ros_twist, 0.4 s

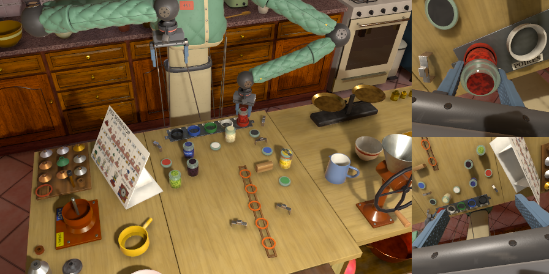R 612 -190 578, 0 0 -100, 0 -100 0, 110. L 347 209 72, 0 0 -100, -52 -85 0, 54. Base. Camera 1899 -335 1297, -74 16 -65, 22 98 0

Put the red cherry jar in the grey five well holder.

right_twist: {linear: {x: 0.002, y: -0.001, z: -0.001}, angular: {x: 0.00, y: 0.00, z: 0.00}}
right_gripper: {position: 0.110}
left_twist: {linear: {x: 0.000, y: 0.000, z: -0.029}, angular: {x: 0.00, y: 0.01, z: 0.00}}
left_gripper: {position: 0.053}
cmd_vel: {linear: {x: 0.000, y: 0.000}, angular: {z: 0.000}}
